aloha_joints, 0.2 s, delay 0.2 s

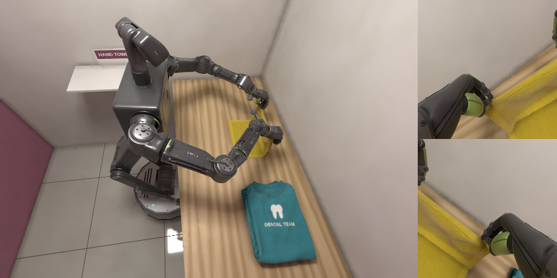R joints 76 19 -86 75 37 -52 61, 661 -19 157, 21 9 -97, 96 18 23, 0, tips 15 50 120, 22 52 124, 3 57 126, -12 49 122, -27 51 110. L joints 60 40 -61 91 31 -61 53, 639 207 165, 23 -4 -97, -97 -4 -23, 0, tips 14 -47 121, 22 -58 126, 2 -55 125, -12 -50 121, -28 -52 109. Torso joints 461. Base. Camera 233 -625 1020, 7 56 -82, 100 -2 7
[1.039, 0.706, -1.064, 1.589, 0.539, -1.069, 0.926, 0.00, 0.014, -0.047, 0.121, 0.022, -0.058, 0.126, 0.002, -0.055, 0.125, -0.012, -0.050, 0.121, -0.028, -0.052, 0.109, 1.334, 0.327, -1.502, 1.303, 0.647, -0.910, 1.072, 0.00, 0.015, 0.050, 0.120, 0.022, 0.052, 0.124, 0.003, 0.057, 0.126, -0.012, 0.049, 0.122, -0.027, 0.051, 0.110, 0.461, 0.000, 0.000, 0.000]

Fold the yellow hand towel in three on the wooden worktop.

[0.985, 0.769, -1.051, 1.745, 0.493, -1.121, 0.996, 0.00, 0.021, -0.078, 0.101, 0.020, -0.034, 0.114, 0.004, -0.044, 0.119, -0.012, -0.051, 0.121, -0.028, -0.052, 0.109, 1.306, 0.394, -1.494, 1.478, 0.567, -0.989, 1.159, 0.00, 0.021, 0.078, 0.101, 0.019, 0.033, 0.114, 0.005, 0.042, 0.119, -0.013, 0.049, 0.122, -0.027, 0.051, 0.110, 0.461, 0.000, 0.000, 0.000]
